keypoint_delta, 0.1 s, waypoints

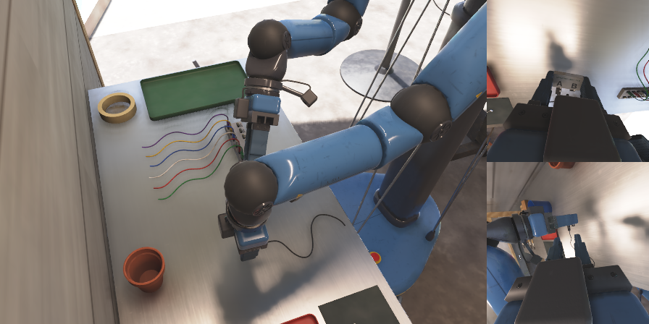R 16 560 475, -13 71 -69, -20 67 72, 26. L -2 665 374, -5 98 19, -26 -19 95, 54. Camera 729, 0 76 65, 100 0 0

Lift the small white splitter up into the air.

R500504487501507505501504507 L499495491496492510490499530
